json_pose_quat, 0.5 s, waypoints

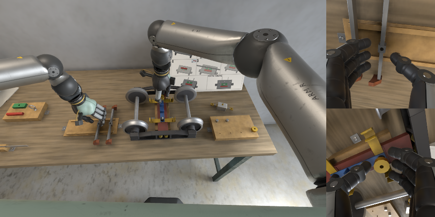R 603 22 117, 1 1 -100, 96 -27 1, 34, tips 0 -25 144, 23 21 146, 0 26 147, -23 20 145. L 500 321 63, 1 -12 -99, -7 99 -12, 32, tips 0 25 145, 23 -24 146, 0 -24 147, -23 -24 146. Base. Head 1 54. Camera 129 4 680, 58 1 -81, 2 -100 0
{"right": {"position": [0.603, 0.022, 0.117], "rotation": [0.002, -0.798, -0.603, -0.007], "gripper": 0.034, "thumb": [0.000, -0.025, 0.144], "index": [0.023, 0.021, 0.146], "middle": [0.000, 0.026, 0.147], "ring": [-0.023, 0.020, 0.145]}, "left": {"position": [0.500, 0.321, 0.063], "rotation": [0.001, -0.035, 0.998, -0.059], "gripper": 0.032, "thumb": [0.000, 0.025, 0.145], "index": [0.023, -0.024, 0.146], "middle": [0.000, -0.024, 0.147], "ring": [-0.023, -0.024, 0.146]}, "base": [0.000, 0.000, 0.000], "head": [0.022, 0.944]}

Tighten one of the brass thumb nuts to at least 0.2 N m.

{"right": {"position": [0.604, 0.021, 0.127], "rotation": [-0.001, -0.639, -0.769, -0.003], "gripper": 0.032, "thumb": [0.000, -0.026, 0.145], "index": [0.023, 0.023, 0.146], "middle": [0.000, 0.025, 0.146], "ring": [-0.023, 0.024, 0.146]}, "head": [0.023, 0.943]}
